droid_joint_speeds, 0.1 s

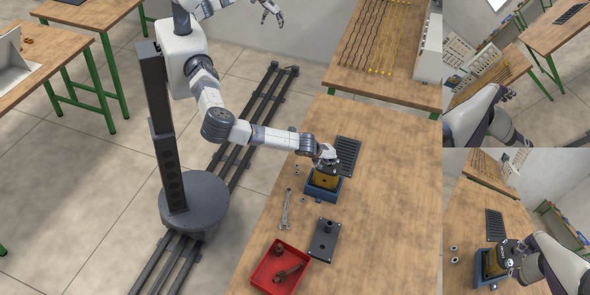R joints 44 105 -66 93 130 -32 -43, 432 -598 195, 9 2 -100, 98 20 9, 13, tips 15 28 125, 15 69 125, 6 44 74, -10 40 66, -22 40 59. L joints 60 53 -41 65 87 -75 -40, 646 425 217, 0 0 -100, -76 65 0, 96, tips 15 10 123, 21 -103 125, 4 -104 126, -13 -104 122, -29 -103 103. Torso joints 815. Base. Camera -216 -1457 1372, 19 66 -73, 95 -30 -3

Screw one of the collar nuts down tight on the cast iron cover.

[0.37, -0.29, -0.13, -0.55, 0.47, -0.90, -1.26, 0.87, 0.000, 0.000, 0.000, 0.000, 0.000, 0.000, 0.000, 0.000, 0.000, 0.000, 0.000, 0.000, 0.000, 0.000, 0.000, 0.01, -0.01, -0.01, -0.01, -0.01, 0.00, 0.00, 0.00, 0.000, 0.000, 0.000, 0.000, 0.000, 0.000, 0.000, 0.000, 0.000, 0.000, 0.000, 0.000, 0.000, 0.000, 0.000, 0.000, 0.000, 0.000, 0.00]
